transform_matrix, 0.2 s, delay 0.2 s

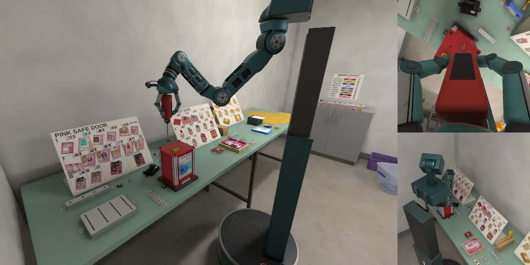R 447 345 350, 3 2 -100, -17 -99 -3, 38, tips 0 -31 151, 25 14 151, -19 11 151. Base. Camera -67 1010 559, 44 -83 -35, -88 -47 1
matrix: 0.986 -0.165 0.032 0.447 -0.166 -0.986 0.021 0.345 0.028 -0.026 -0.999 0.350; gripper: 0.038; thumb: 0.000 -0.031 0.151; index: 0.025 0.014 0.151; middle: -0.019 0.011 0.151
base: 0.000 0.000 0.000

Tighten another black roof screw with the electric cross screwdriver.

matrix: 0.917 -0.398 0.029 0.428 -0.398 -0.917 0.012 0.284 0.022 -0.022 -1.000 0.344; gripper: 0.023; thumb: 0.000 0.003 0.132; index: -0.014 -0.012 0.119; middle: 0.015 -0.009 0.126
